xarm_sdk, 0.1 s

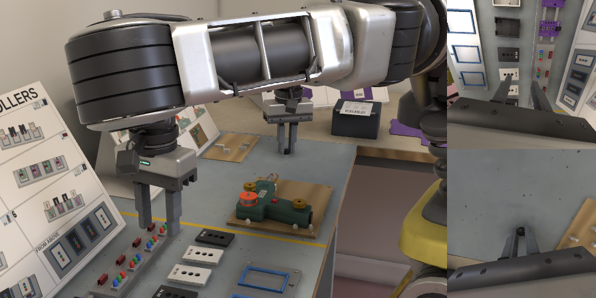R 433 -291 15, 0 0 -100, 68 73 0, 15. L 329 286 101, 0 0 -100, 100 10 0, 41. Base. Camera -163 810 495, 54 -76 -36, -82 -58 -1
right.set_servo_cartesian([433.4, -291.5, 15.0, 179.9, 0.3, 136.8])
right.set_gripper_position(117)
left.set_servo_cartesian([329.3, 286.4, 101.1, -179.8, 0.0, 95.5])
left.set_gripper_position(317)
base.move(0.0, 0.0, 0.0)

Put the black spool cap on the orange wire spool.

right.set_servo_cartesian([432.4, -290.2, 22.5, 179.9, 0.3, 136.8])
right.set_gripper_position(71)
left.set_servo_cartesian([329.0, 286.6, 100.9, -179.8, 0.0, 95.5])
base.move(-0.2, 0.0, 0.0)
